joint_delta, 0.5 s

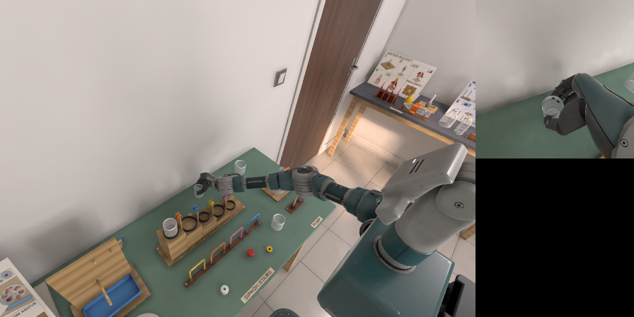R joints 61 16 -86 51 21 -40 121, 762 -49 53, 37 44 -82, 76 -65 0, 36, tips 15 22 124, 21 72 125, 4 73 125, -12 68 122, -27 70 109. Torso joints 761. Base. Camera 138 408 1005, 47 -54 -69, -70 -71 8

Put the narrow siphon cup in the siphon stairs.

R545604491674555456456485t501511498i500492499m500496499r500499500l500499500 B500500500
